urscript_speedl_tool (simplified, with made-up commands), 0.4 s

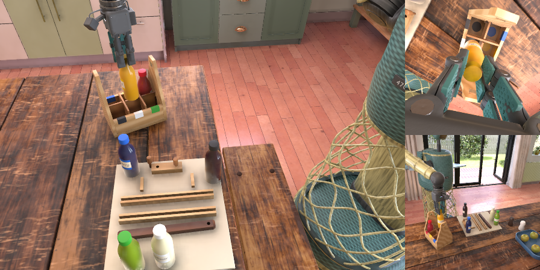R -226 484 787, 0 100 0, -47 0 88, 24. Camera 741, 0 71 70, 100 0 0

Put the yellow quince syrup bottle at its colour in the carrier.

speedl(in_tool([-0.007, 0.122, 0.034, 0.00, 0.00, 0.00]), a=5)
rq_move(208)
